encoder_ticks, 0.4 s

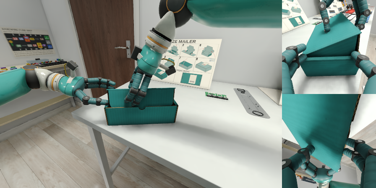R joints 76 40 -64 94 80 -65 -117, 500 11 107, 16 44 -88, -98 -2 -19, 60, tips 0 -38 145, 12 40 147, -12 37 147. L joints 45 29 -14 61 109 -81 1, 535 96 88, 1 -96 -27, -100 2 -9, 92, tips 0 55 145, 12 -54 147, -12 -55 147. Torso joints 485. Base. Head -3 27. Camera 198 -5 252, 89 -5 -45, -5 -100 0
2918,2508,1319,3118,2957,1314,721,60,0,-38,145,12,40,147,-12,37,147,2557,2377,1887,2743,3283,1130,2057,92,0,55,145,12,-54,147,-12,-55,147,485,0,0,2048,2014,2355

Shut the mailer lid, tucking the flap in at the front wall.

2915,2511,1317,3125,2950,1317,724,44,0,-30,144,12,35,146,-12,32,146,2557,2377,1885,2743,3277,1130,2049,93,0,57,146,12,-54,147,-12,-53,147,484,0,0,2048,2014,2355
